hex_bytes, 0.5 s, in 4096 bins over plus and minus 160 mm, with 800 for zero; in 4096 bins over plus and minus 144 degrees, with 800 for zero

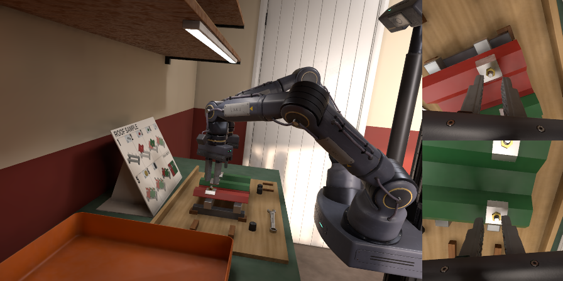R 69 316 1161, 0 100 0, -100 0 -3, 23. L 31 316 971, -1 100 1, -80 -1 60, 23. Base. Camera 439, 2 19 98, 100 -9 0

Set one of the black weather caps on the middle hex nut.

7E03B37EB8067FD631ADD49499B7A980280361BC07800800800
